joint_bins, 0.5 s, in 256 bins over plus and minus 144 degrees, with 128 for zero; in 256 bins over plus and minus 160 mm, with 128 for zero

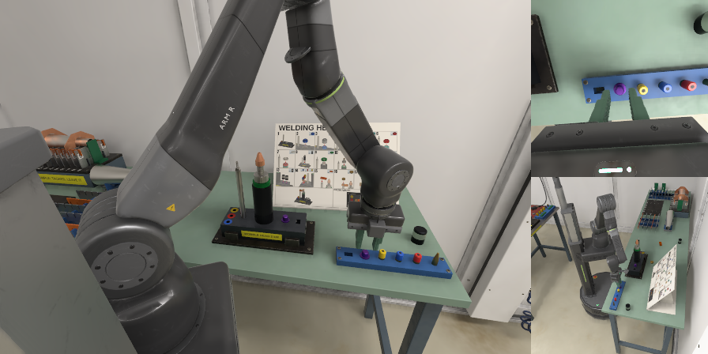R joints 75 47 94 13 33 -60, 150 -475 62, 14 -7 -99, -42 -91 0, 28. Torso joints 495. Base. Camera -247 -154 504, 87 -16 -46, -22 -97 -6

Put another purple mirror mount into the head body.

128 131 128 129 126 127 66 128 128 128 128
